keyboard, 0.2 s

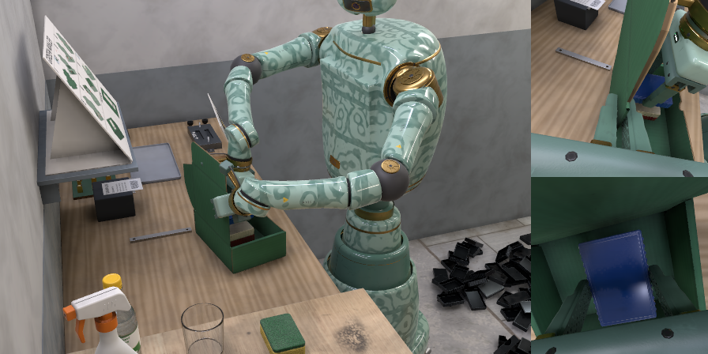R -101 813 1396, -15 98 -8, -48 0 88, 67. L -111 737 1278, -38 54 75, 89 1 46, 8. Base. Camera 917, -1 46 89, 100 2 0

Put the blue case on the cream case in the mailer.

R> f22 s1 x8
